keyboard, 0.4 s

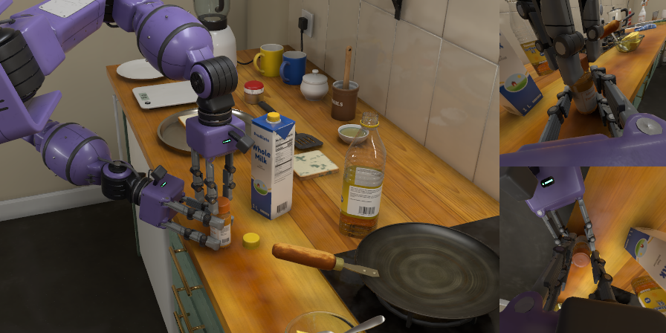R -63 648 1035, 0 100 0, 82 0 57, 37. L -62 718 1027, 89 19 -41, -42 0 -91, 41. Camera 763, 0 49 87, 100 0 0

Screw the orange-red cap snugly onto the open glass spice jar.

R> d9 w1 e43 x9 L> x10
